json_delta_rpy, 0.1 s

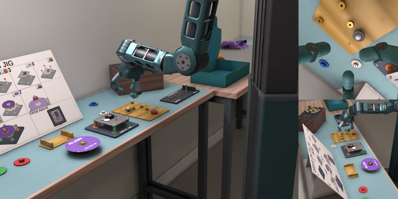R 371 -317 88, 22 -30 -93, 36 91 -21, 44, tips 0 -38 145, 23 13 137, -23 13 137. Base. Camera 173 1089 543, 7 -94 -32, -100 -7 -3

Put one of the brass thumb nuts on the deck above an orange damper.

{"arm": {"position": {"x": -1.9, "y": -10.2, "z": -4.1}, "rotation": {"roll": 0.0, "pitch": 0.3, "yaw": 0.9}, "grip": 0.21, "thumb": {"thumb_x": 0.0, "thumb_y": 3.2, "thumb_z": 0.7}, "index": {"index_x": -2.6, "index_y": -1.5, "index_z": 0.6}, "middle": {"middle_x": 2.6, "middle_y": -1.5, "middle_z": 0.6}}}
